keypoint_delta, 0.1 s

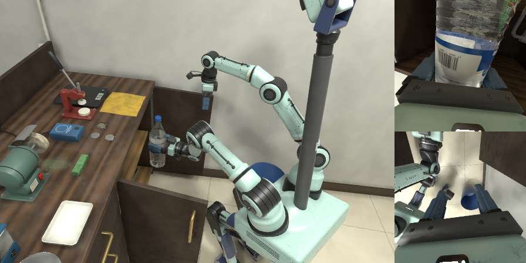R 98 721 1099, 0 100 0, 2 0 100, 62. L -142 941 1050, -94 0 35, -35 0 -94, 87. Camera 1548, 5 63 77, 100 -8 0

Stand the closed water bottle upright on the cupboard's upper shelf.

R501514499 L500512500503500504499500494
